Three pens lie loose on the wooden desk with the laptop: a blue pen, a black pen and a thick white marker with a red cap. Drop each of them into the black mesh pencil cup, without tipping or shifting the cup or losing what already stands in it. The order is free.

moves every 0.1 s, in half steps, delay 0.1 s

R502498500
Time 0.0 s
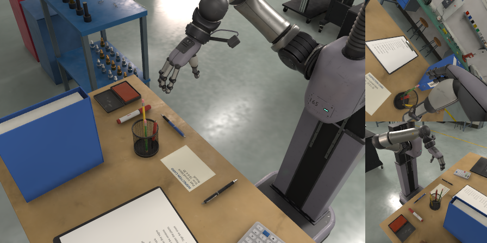C545 R508637424500600500421500438081t513490603i518589604m503590605r489590602e549612508

Rm500499500
Ri498500500m500484499r500491501
Ri496500500m500463488r500464495
Ri496500500m501454468r502447472
R502500498m502466464r502458456
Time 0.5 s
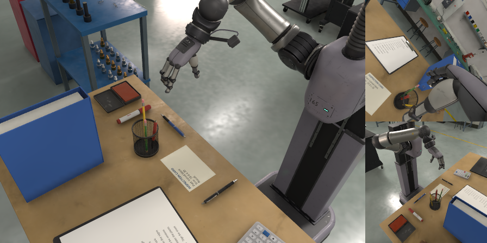C545 R508637424500600500421500438068t513490603i514589604m504551591r489551595e549612508

Rm501485474r502482465
Rr501497483
Rm500499494r500499494
Rt500501500i499499500r500500495
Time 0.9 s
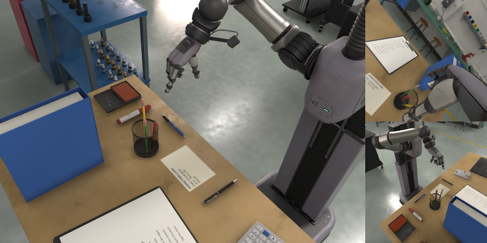C545 R508637424500600500421500439060t513489603i513588604m505536565r492533559e549612508

R495502505500502500500t500508501i499492499
R480510514500504500500t500511498i499488493
R461520523499514496500t500513492i500488489
R444530532501526492500t500512488i500492489
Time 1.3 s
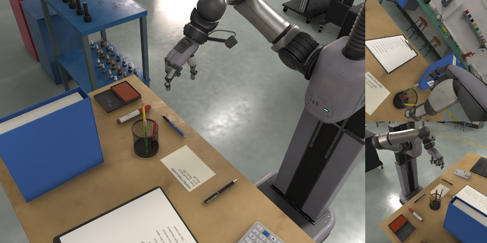C545 R505639426501600500419501441041t513502602i512573599m505536563r492533555e548613509

R437536537500538490500t501511497i501494500m500500498r500501499
R434538540502542489500t499500498i500499497m500500499r500501500
R436540541502544489500t500502498i501498499
R436542541502546489500t500511496i501489496m500500498r500500499
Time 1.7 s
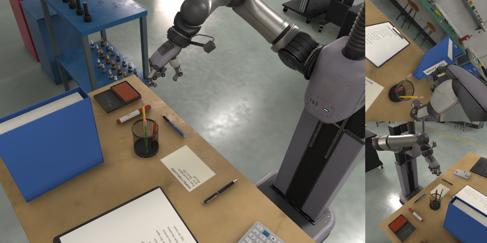C545 R494645432508600499408507461032t513509595i513569594m505536562r491534555e547614508

R438544541500546490500t500499497i500501498m500500501r500499500e486514488
R440546539501546492500t500500499i500500498m500500501
R442548540501546492500t500494498i499506499r500500501
R444550540503546491500t500497498
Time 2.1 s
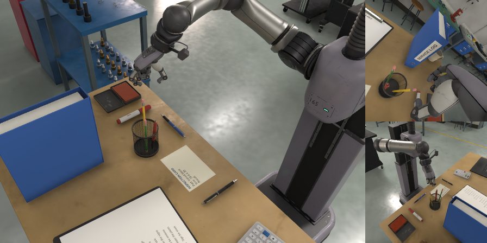C545 R483653440513599497402513488028t513511593i513567592m505536562r492534555e545616505

R447552537503546491500
R449554537503546493500
R451556537501546494500i500501500
R453558536501546494500
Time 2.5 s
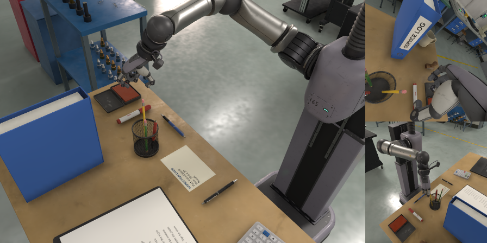C545 R474663446517598493403518515032t513509591i513569591m505536562r491534556e542618501

R457562534501546496500
R459564533501546496500e479528469
R463566531501546496500
R467568530501546496500
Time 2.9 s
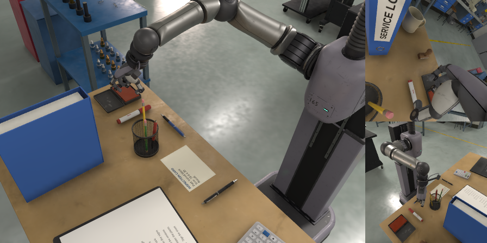C545 R466674452518598489411521541032t513509591i513570591m505536562r491534556e539622495

R470570527501546496500
R475572522502546498500
R479576520500546498500
R485576517500546498500
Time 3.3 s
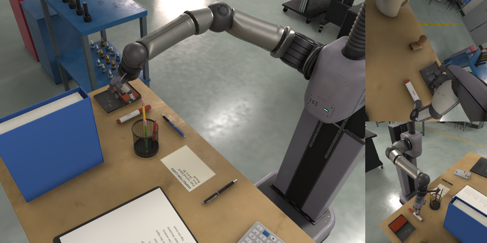C545 R461687456517597484427523564032t513509591i513570591m505536562r491534556e536628489

R490572512500538498500
R495564507500526500500
R499546504500514500500
hold
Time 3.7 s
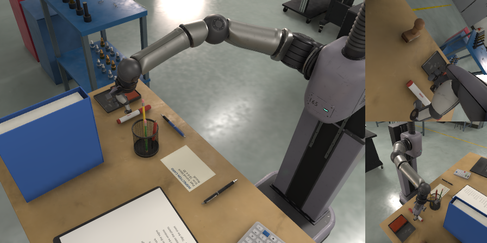C545 R460699458515597481440524576032t513509591i513570591m505536562r491534556e534634483

R502508502
hold
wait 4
R504494499
hold
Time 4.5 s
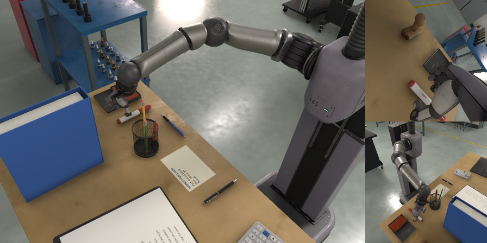C545 R460700458515597481441524577032t513509591i513570591m505536562r491534556e533634483

hold
R504496499
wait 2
R504502499t500501500i500499500
R502516502t500505500i500495500
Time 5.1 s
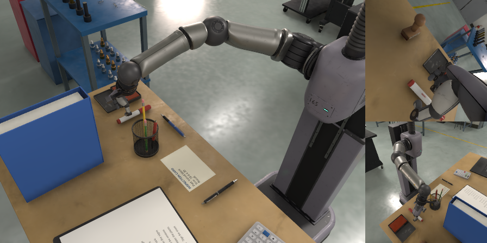C545 R460700458515597481441524577032t513509591i513570591m505536562r491534556e534634483

R501534506
R499546506i501495500e494530499
R499550506t501504500i501495500
R499542504i501495500
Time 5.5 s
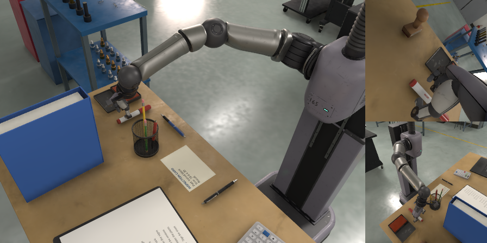C545 R460706459515597481441524577024t513513591i513564592m505536562r491534556e533638483

R500528502t501503500i501495500
R504514499i500495500
Rt500502499i500495500
Rt500503499i500495500
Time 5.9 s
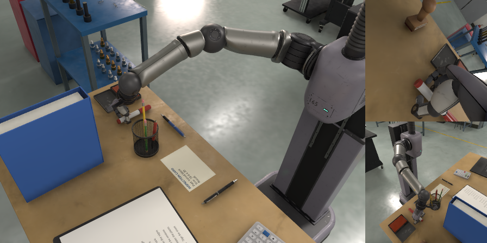C545 R459711459515597481441524577017t514517591i514558591m505536562r491534556e533640483

Rt500504500i500495500
Rt501504500i501495500
R502498500t501504500i501495500
Rt501504500i501495500
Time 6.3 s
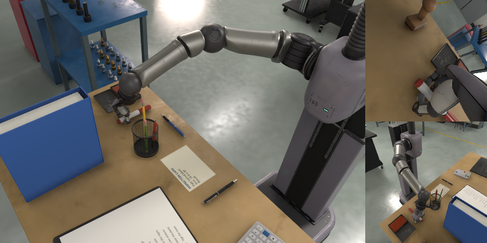C545 R459711459515597481441524577010t514521591i515552592m505536562r491534556e532640483

Rt500504500i500495500
Rt500501499i500498499
R502494500t500506497i501494496m500500498r500500498
R502480500t501511495i502490493m500500497
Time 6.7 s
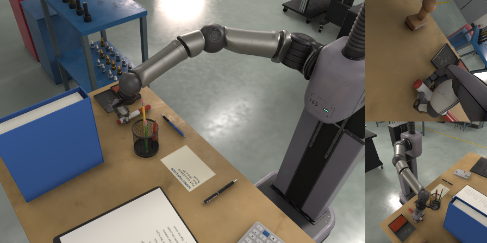C545 R459711459515597481441524577007t515523591i515549592m505536562r491534555e532640483

R500458498498500502500t501512495i502489493r500500497
R493432493488498504500t501512495i503487493m500500497
R484416489479494506500r500500498
R479414485467492508500m501500497r500500498
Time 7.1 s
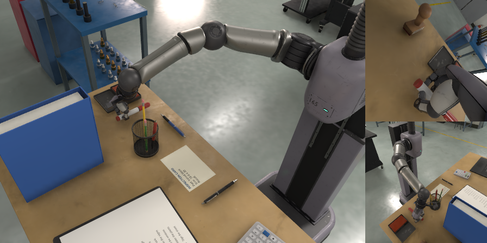C545 R458703459514597478440526575005t515525590i515549592m505536558r492534552e533636485

R477420484461490509500i503487492r500500498
R477428482457490509500t501512494m500500497r500500498
R478430479455488512500
R482432477455488512500m500500498r500501498
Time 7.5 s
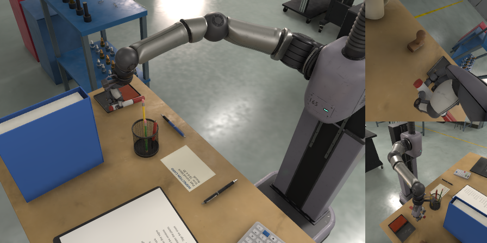C545 R454690455511590457434539564005t515525590i515549592m505536555r492534550e534633491

R484432476456486514500
R485432474458486513500e503508530
R487432474458484513500m500501499r500501499
R491432471458484513500
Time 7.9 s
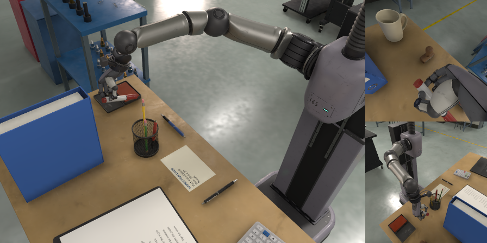C545 R451678450509576436426548547005t515525590i515549592m506536554r491535548e535633496

R495432470457484511500
R499432468457482511500
R501432469458482513500
R507432466460480513500
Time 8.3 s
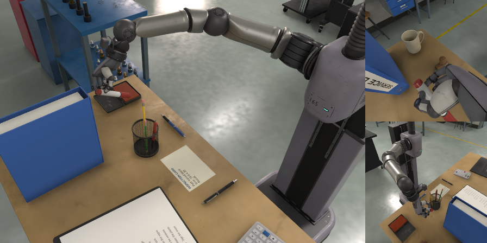C545 R449666444511559420419552526005t515525590i515549592m506537553r491536548e536635499

R510432466460480513500
R516432465460478513500
R520434464459476511500
R526434461461476511500
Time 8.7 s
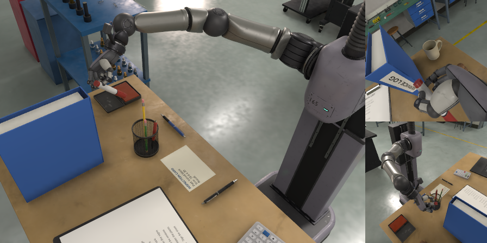C545 R451654438518539410413549503005t515525590i515549592m506537553r491536548e535636500

R531438458463474510500
R537440457463472510500
R546446458463472508500
R556454458465470506500
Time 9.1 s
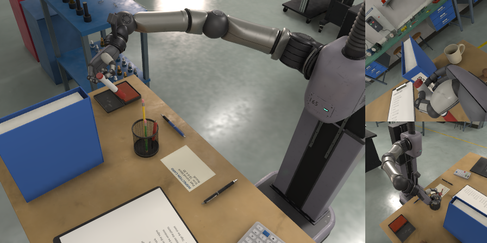C545 R456643431531520407411541479005t515525590i515549592m506537553r491536548e535638499

R562468459464468504500
R563496463466468504500
R558524470470468501500
R543542481478476500500
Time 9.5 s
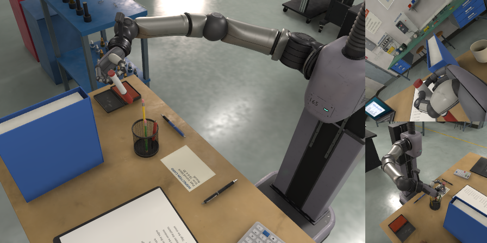C545 R467639424547502412416532456005t515525590i515549592m506537553r491536548e535643501

R529546489486484498500e498542502
R515534495494492499500e498528498
hold
hold
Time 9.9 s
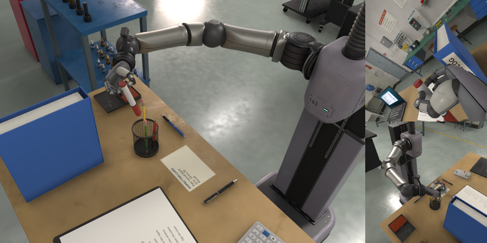C545 R471646422555495417421528445005t515525590i515549592m506537553r491536548e535648501

R504498499
hold
hold
R504516501498498502500
R507538503
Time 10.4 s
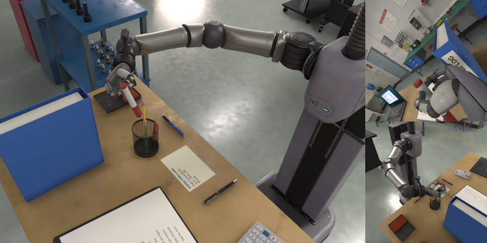C545 R471646423556495417421528445005t515525590i515549592m506537553r491536548e535648501

R507568503497498505500
R509588503497498505500
R509600503
R509600503
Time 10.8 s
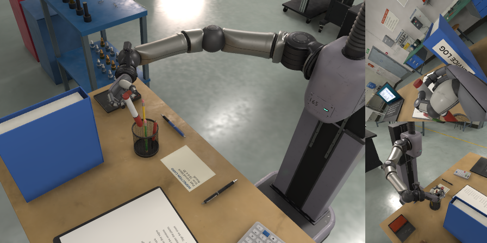C545 R472660423557494418421525443005t515525590i515549592m506537553r491536548e535654501

R509584503
R506562501
R504534501
R504514499
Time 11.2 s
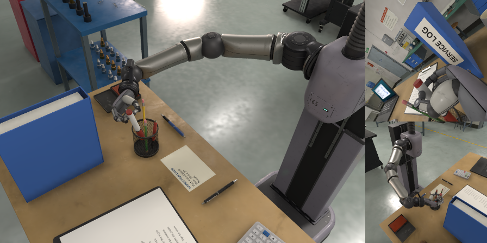C545 R473673424557494418422525443005t515525590i515549592m506537553r491536548e535658500

hold
hold
Rt500511495i503486491r500501499
hold
R502498500t500506498i501493496
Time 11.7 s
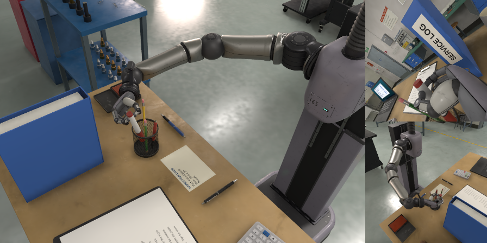C545 R473673424557495418421525443005t515525590i515549592m506537553r491536547e535658500

R502500500t501500500i499500500r500499501
R504502499t501498500i500502500
Rt500497501i500503500
Rt500496500i500503500
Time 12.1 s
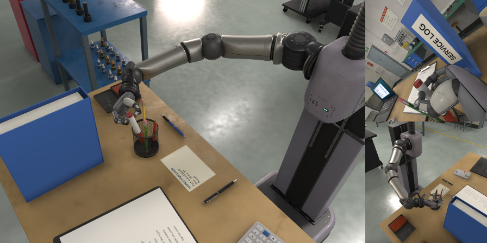C545 R473673424557494418422525443008t515524591i515551593m506537553r491536548e535659500

R502498500t499492500i499509499m500500502r500499502
R502486500t498489500i498514499m500500505r500499504
R500466498t499493500m500499506r500499505
R504440501503500504500m500499506r500499505
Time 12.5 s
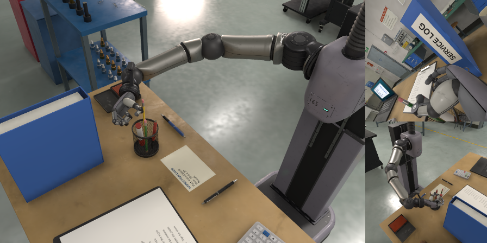C545 R473673424557495418421525443023t514514591i514563592m506537556r492535551e535658500

R513416504508498511500m500500504
R526412510517498519500m500500503r500500502
R539422516525498528500
R550444522530496532500
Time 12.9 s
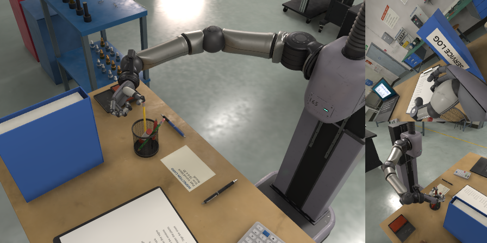C545 R475660424558504419420523444026t514513591i513566591m506536562r492534555e537650507

R557464527530496533500e527476564
R560482528532496535500
R560496530532496535500
R560506528532496535500
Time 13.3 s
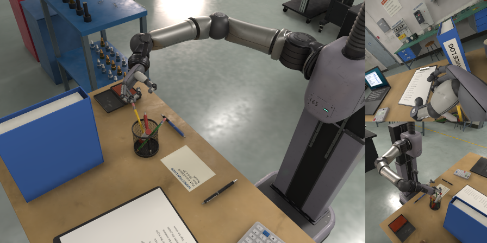C545 R485655429556530423417517446026t514513591i513566591m506536562r492534555e542646518

R558518529532494533500
R553528528534494533500
R547534527534494533500
R542540523534496533500
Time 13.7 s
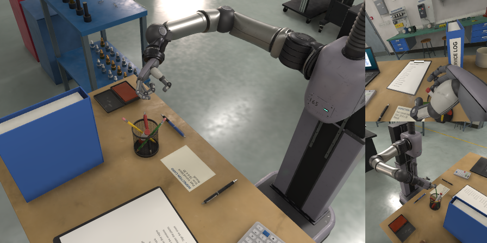C545 R494660434550555433416511447026t514513591i513566591m506536562r492534555e548646526

R540544522534496533500
R538546520536496532500
R536548518536494532500
R531552515536494532500
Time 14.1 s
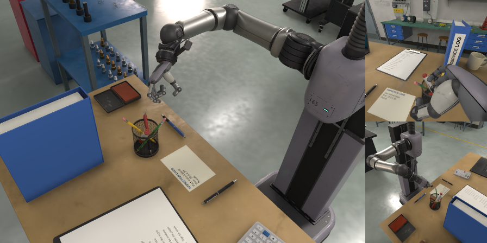C545 R500668439538576448416506447026t514513591i513566591m506536562r492534555e552647531

R529554513536494531500
R527554514536494531500
R524556512536494531500
R522558510536494531500
